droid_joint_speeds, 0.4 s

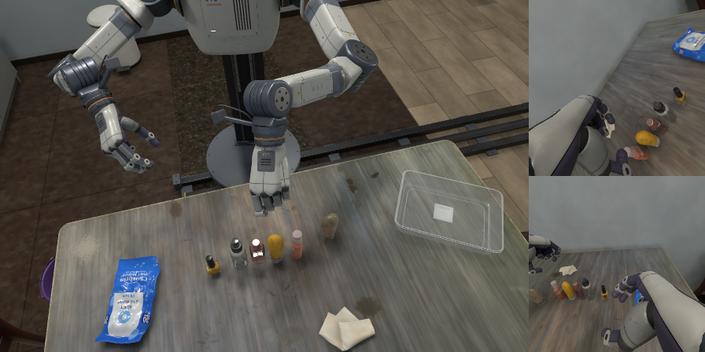R joints 53 48 -34 107 -112 68 -121, 601 -168 253, 5 65 -76, 100 -6 1, 51, tips 15 14 124, 23 80 125, 6 80 125, -10 40 66, -22 39 60. L joints 81 18 -61 69 46 -83 32, 724 101 223, 1 11 -99, -99 15 1, 27, tips 15 -16 109, 17 -73 107, 7 -44 74, -10 -40 66, -21 -39 60. Torso joints 577. Base. Camera 1157 131 888, -60 -5 -80, 0 100 -6

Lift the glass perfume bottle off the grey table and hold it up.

[-0.35, -0.30, 0.12, -0.20, 0.00, -0.58, 0.04, 0.46, 0.000, 0.000, 0.000, 0.000, 0.000, 0.000, 0.000, 0.000, 0.000, 0.000, 0.000, 0.000, 0.000, 0.000, 0.000, -0.09, -0.27, -0.09, -0.51, -0.10, 0.37, -0.18, 0.74, 0.001, 0.008, 0.001, 0.000, -0.014, 0.004, -0.002, 0.000, 0.004, 0.000, 0.001, 0.004, -0.001, 0.000, 0.004, -0.002, 0.000, 0.000, 0.000]
